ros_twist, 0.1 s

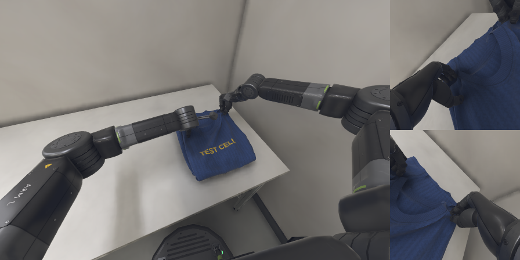R 599 -279 897, 0 0 -100, 95 31 0, 0, tips 14 41 125, 22 52 126, 3 49 126, -12 47 121, -28 49 109. L 546 -80 863, 7 -1 -100, -100 0 -7, 50, tips 15 -14 124, 21 -79 126, 4 -79 125, -12 -80 122, -28 -82 109. Base. Head -12 45. Camera 99 -19 1365, 65 -14 -74, -21 -98 1

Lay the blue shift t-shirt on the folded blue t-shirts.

right_twist: {linear: {x: 0.000, y: 0.000, z: 0.000}, angular: {x: 0.00, y: 0.00, z: 0.00}}
right_gripper: {position: 0.000}
right_thumb: {thumb_x: 0.000, thumb_y: 0.000, thumb_z: 0.000}
right_index: {index_x: 0.000, index_y: 0.000, index_z: 0.000}
right_middle: {middle_x: 0.000, middle_y: 0.000, middle_z: 0.000}
right_ring: {ring_x: 0.000, ring_y: 0.000, ring_z: 0.000}
right_little: {little_x: 0.000, little_y: 0.000, little_z: 0.000}
left_twist: {linear: {x: 0.000, y: 0.000, z: 0.000}, angular: {x: 0.00, y: 0.00, z: 0.00}}
left_gripper: {position: 0.048}
left_thumb: {thumb_x: 0.005, thumb_y: -0.020, thumb_z: -0.003}
left_index: {index_x: 0.000, index_y: 0.014, index_z: 0.000}
left_middle: {middle_x: 0.000, middle_y: 0.016, middle_z: 0.000}
left_ring: {ring_x: 0.002, ring_y: 0.014, ring_z: 0.000}
left_little: {little_x: 0.000, little_y: 0.016, little_z: 0.000}
cmd_vel: {linear: {x: 0.000, y: 0.000}, angular: {z: 0.00}}
head: {pan: 0.00, tilt: 0.00}
